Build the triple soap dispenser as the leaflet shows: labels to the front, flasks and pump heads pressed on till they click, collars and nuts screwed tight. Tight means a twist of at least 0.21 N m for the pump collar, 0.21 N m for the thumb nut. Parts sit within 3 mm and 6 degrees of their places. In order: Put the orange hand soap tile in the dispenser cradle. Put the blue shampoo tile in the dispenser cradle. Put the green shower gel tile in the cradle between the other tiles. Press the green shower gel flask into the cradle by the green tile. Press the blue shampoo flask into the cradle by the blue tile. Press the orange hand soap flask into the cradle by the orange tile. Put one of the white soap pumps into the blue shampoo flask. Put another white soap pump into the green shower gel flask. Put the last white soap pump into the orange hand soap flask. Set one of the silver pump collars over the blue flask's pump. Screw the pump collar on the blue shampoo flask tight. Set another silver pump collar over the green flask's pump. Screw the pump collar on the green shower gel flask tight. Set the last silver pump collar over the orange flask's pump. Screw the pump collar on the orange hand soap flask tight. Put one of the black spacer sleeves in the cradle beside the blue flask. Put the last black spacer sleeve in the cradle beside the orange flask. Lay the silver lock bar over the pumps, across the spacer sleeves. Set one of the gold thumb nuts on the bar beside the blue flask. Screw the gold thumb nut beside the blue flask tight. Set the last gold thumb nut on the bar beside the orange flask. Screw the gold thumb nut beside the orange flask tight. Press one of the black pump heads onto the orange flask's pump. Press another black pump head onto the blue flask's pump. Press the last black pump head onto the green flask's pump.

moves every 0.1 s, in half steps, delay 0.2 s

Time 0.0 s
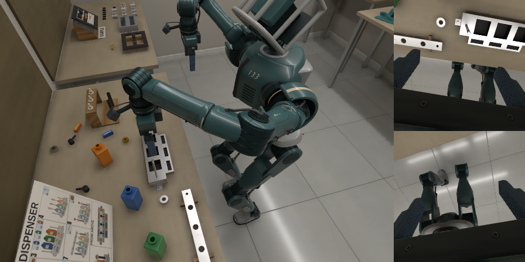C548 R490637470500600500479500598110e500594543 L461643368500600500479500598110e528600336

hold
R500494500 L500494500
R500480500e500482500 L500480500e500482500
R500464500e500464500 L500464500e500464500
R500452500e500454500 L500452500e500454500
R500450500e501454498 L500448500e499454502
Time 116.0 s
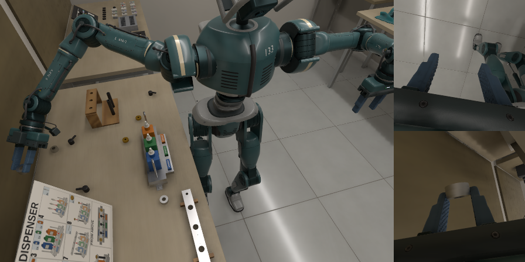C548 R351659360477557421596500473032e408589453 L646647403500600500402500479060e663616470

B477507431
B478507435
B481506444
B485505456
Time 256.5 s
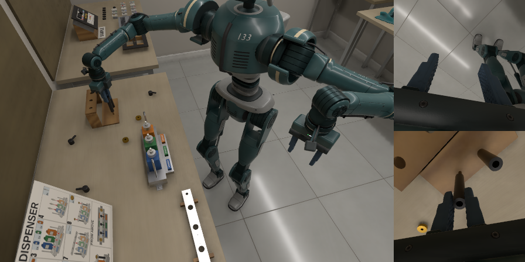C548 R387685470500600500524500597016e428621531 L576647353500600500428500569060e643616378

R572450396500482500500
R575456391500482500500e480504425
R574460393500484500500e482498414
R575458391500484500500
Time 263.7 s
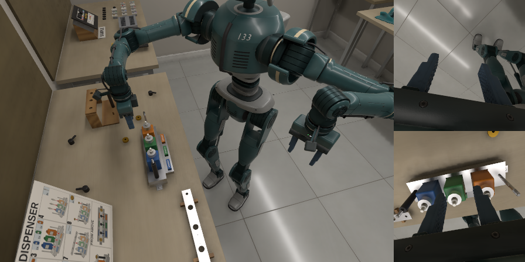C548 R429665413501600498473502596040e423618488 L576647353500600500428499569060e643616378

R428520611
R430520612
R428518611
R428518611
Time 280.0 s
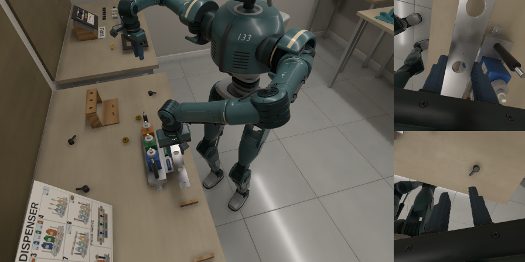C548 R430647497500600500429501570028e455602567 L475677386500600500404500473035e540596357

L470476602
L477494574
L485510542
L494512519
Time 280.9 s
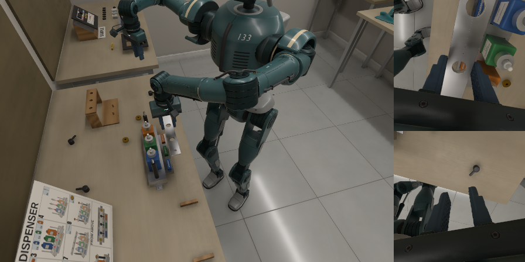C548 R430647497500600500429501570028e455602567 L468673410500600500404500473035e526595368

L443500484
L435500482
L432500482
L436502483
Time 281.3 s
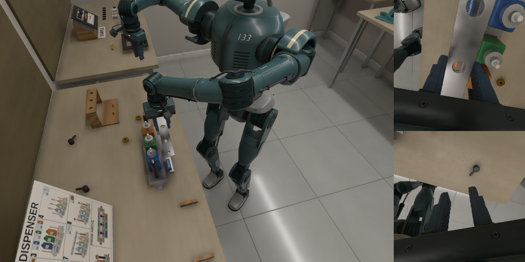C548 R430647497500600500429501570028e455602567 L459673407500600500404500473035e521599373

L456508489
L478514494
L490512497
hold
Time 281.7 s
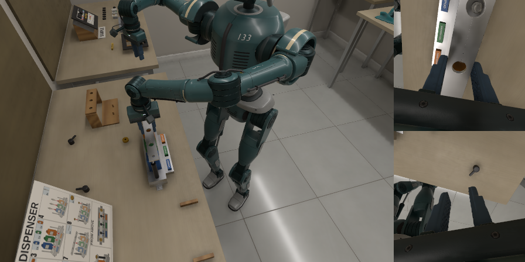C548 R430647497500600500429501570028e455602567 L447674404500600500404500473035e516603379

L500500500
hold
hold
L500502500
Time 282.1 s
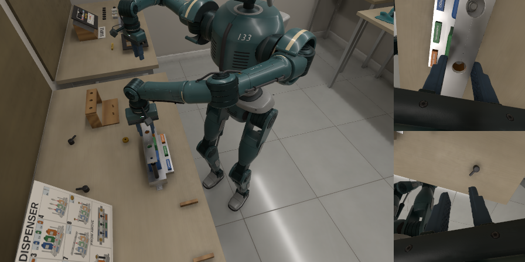C548 R430647497500600500429501570028e455602567 L447676404500600500404500473035e516603380

L500508500500498500500
L502512501
L500510500
L500506500
L500504500
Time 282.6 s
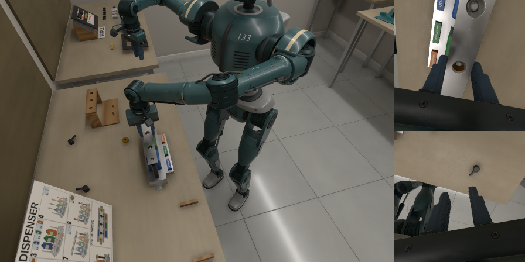C548 R430647497500600500429501570028e455602567 L447677404499600501404500472036e516605379

hold
hold
L500512500
L500522500
L500528500
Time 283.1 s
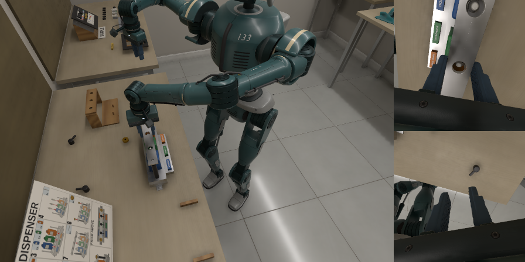C548 R430647497500600500429501570028e455602567 L447678404499600501404500472036e516605380

R498500499 L501530503
L501532503
hold
hold
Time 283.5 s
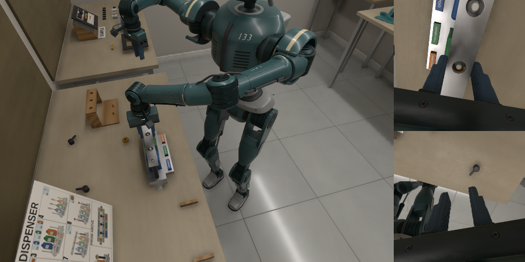C548 R430646497500600499429500570028e455602567 L447679404499600500404499472036e515606380

L500518500
L501504498
L501502498
hold
L501500503
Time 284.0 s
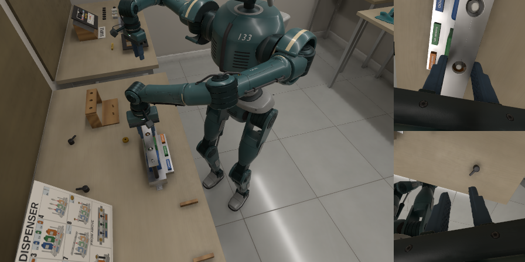C548 R430647497501600500429501570028e455602567 L447679404500600500404500472035e516606380

L499498506
L499498506
hold
L496498503
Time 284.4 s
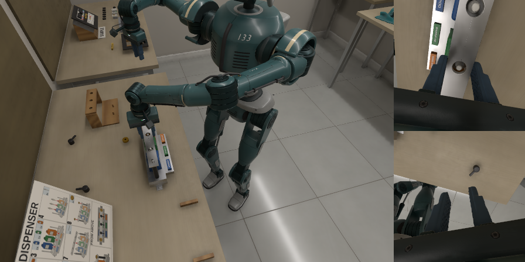C548 R430646497500600500429501570028e455602567 L447680404500600500404500472035e516606380

L495498502
hold
L497498501
L503498504
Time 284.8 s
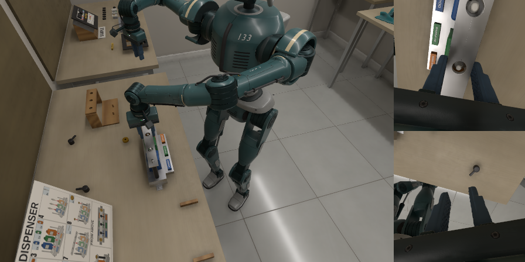C548 R430646497500600500429501570028e455602567 L446680404500600501404500472035e515606380

L507498504
hold
L503502504
L499514502
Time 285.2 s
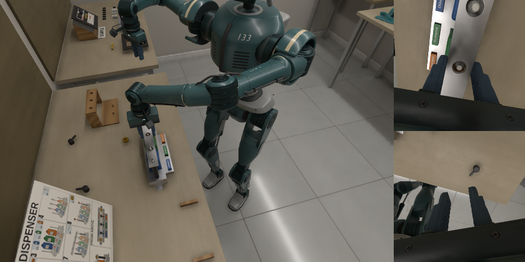C548 R430646497500600500429501570028e455602567 L447680404499600500404499473035e516606379

L499526502
L499520502
L499508502
hold
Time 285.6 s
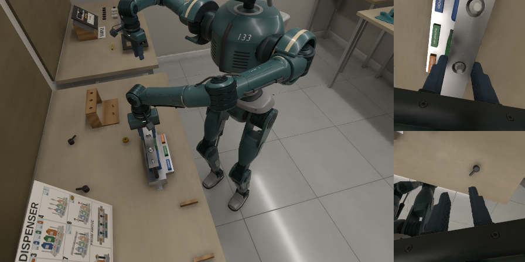C548 R430646497500600500429501570028e455602567 L447683404500600499404500473036e515608381

hold
hold
L500500500503500499510
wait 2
L501500498502500501500
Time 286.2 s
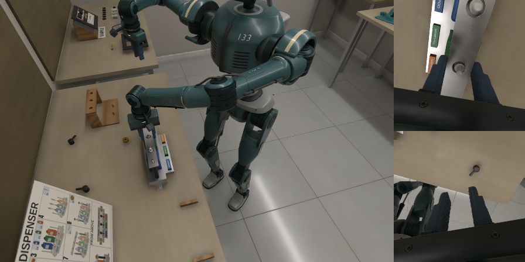C548 R430646497500600500429501570028e455602567 L447683404500600500404500473044e515608381

hold
L500500500
hold
hold
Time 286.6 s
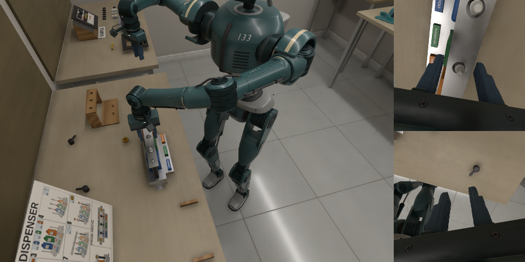C548 R430646497500600500429501570028e455602567 L447683404500600501404500473045e515608380

hold
R496512486500496500524 L500480500
R491528467502492501500 L503454499
R484550443502488501500 L513422493500504500500e515446481
R479568424500484500500 L530404487500512500500e530432467
R475578410500480500500 L564408472500522500500
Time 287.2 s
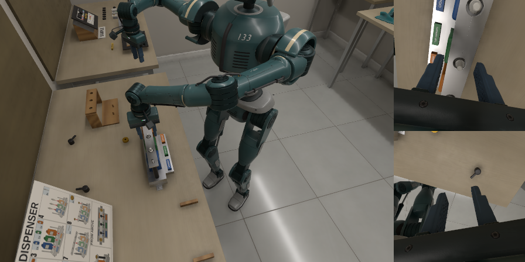C548 R428651492500600500426500567044e448603561 L447677404500600501404500473045e517602378

R473582402500478500500 L596424460500528500500
R473586397499478502500 L617444451500530500500
R473586397499478502500 L625462449501532498500
R472586399499478502500 L631474447501532498500
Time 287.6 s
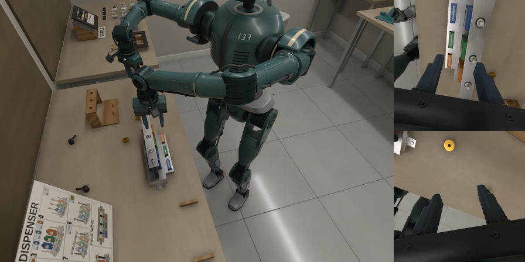C548 R423668473501600501417500556052e433611543 L463658398499600500401499489045e533589363

R472586399499478502500e464544397 L631480447501530498500e625484442
R472586399499478502500 L632484446501528498500e632488453
R471582401499478502500 L631484447499528497500
R472580406499480502500 L631484447499528497500
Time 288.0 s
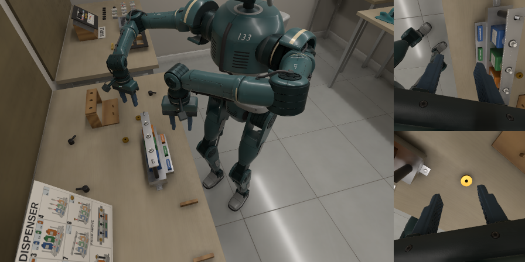C548 R417686451501600501409500541052e425622521 L490652387499600501401499512045e560586350

R474574412499482502500 L632482446501528498500
R480556434499486502500 L630484445501528498500
R485536457499490502500 L628484444498528499500e654528520
R491516479 L626482440498528499500
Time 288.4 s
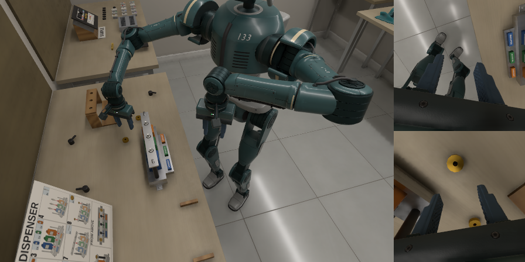C548 R412703432500600501404500528052e425630501 L518648376499600501405499532045e593590348

L625482437499528497500
L629484437499530497500
R499500502 L632488441501532498500
L630494449501532498500
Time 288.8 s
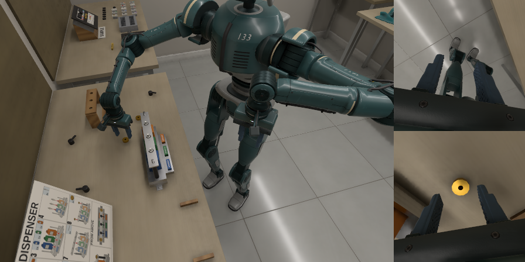C548 R411706428500600501403500525052e425632498 L545645363499600500414499551045e623600358

L618502461499528497500
L587516476499520497500e556552564
L553524488499510497500
L524518495
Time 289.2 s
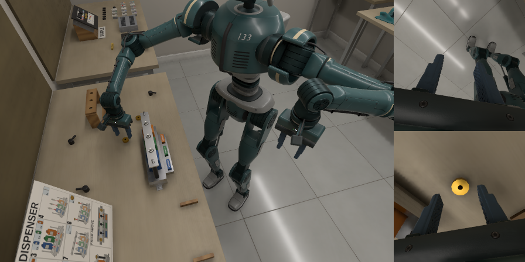C548 R411706428500600500403499525052e425632498 L571644354499600500427499568045e641613375

hold
hold
hold
R500520500498498499500
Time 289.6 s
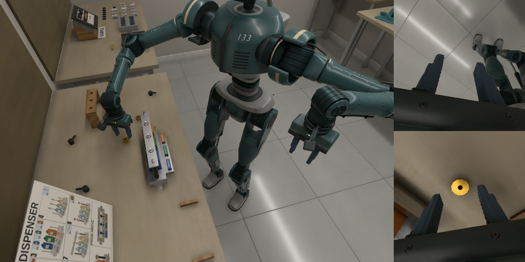C548 R410706428500600500403499525052e425632498 L576647353500600500429500570045e643615377

R499538502
R499546502
R499540502
R500524500
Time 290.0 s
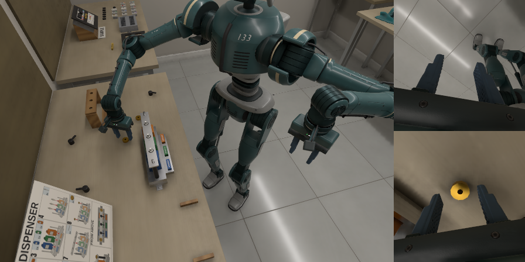C548 R410713428500600500403500524052e426635497 L576647353500600500429500570045e643615377

hold
hold
R500500500500500500474
Re498492499
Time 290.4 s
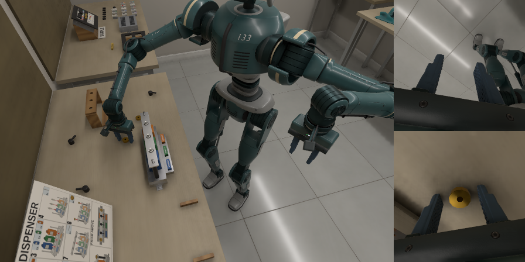C548 R410716428500600500403500524052e427636497 L576647353500600500429500570045e643615377

hold
hold
hold
hold
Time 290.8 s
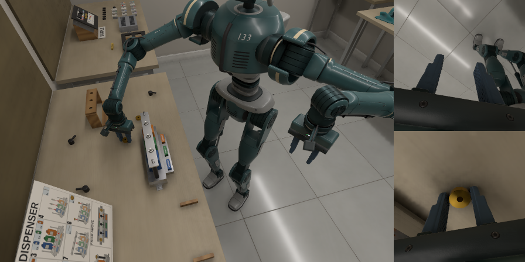C548 R410716428500600500403500524027e427635496 L576647353500600500429500570045e643614377

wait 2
R500480500500492500500
R501454498500482500500
R504422493500460500500
R512400486501438498500
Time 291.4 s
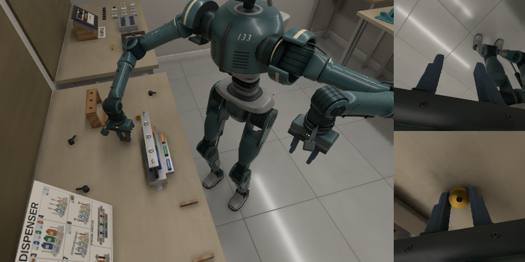C548 R410711428500600500402500518027e426633497 L576647353500600500429500570045e643614377

R525392473501420498500
R536400461500412500500
R542422455500406500500e495462465
R542442455501404498500
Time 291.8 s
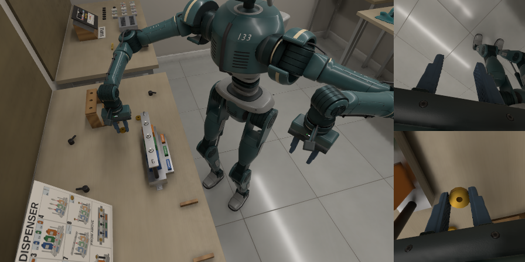C548 R415690423500600500407500464027e423625496 L576647353500600500429500570045e643614377

R541456452501406498500
R547462446501406498500
R552464440500404500500
R559470437500404500500
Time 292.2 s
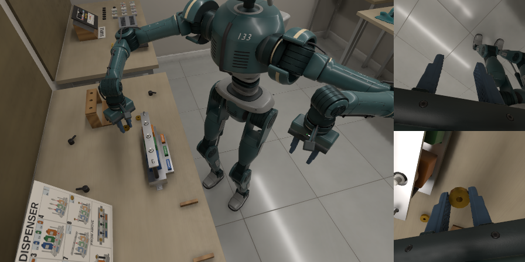C548 R425679412500600500452500412027e424620486 L576647353500600500429500570045e643614377

R561474433500406500500e520482428
R561476433500406500500e523480430
R557478436498406499500e526484434
R554482441501406498500e529488441
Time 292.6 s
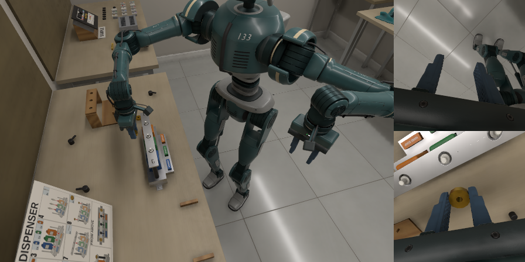C548 R438673398500600500521500402027e428616472 L576647353500600500429500570045e643614377

R548484447501404498500e531488442
R545486449500406500500
R544492451498418499500
R544498451498432499500
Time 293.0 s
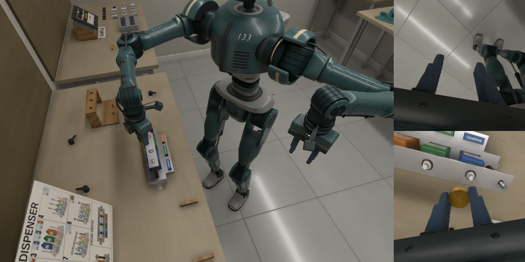C548 R448670386500600501579500439027e435614459 L576647353500600500429500570045e643614377

R536508461500450500500
R526516471500468500500
R513514485
R505506496500496500500 L500500500
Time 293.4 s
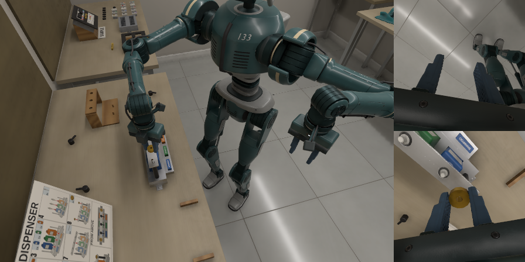C548 R456671377500600500597500474027e442614450 L576647353500600500429500570045e643614377

hold
hold
R493506487498500499500
R490512476496500500500
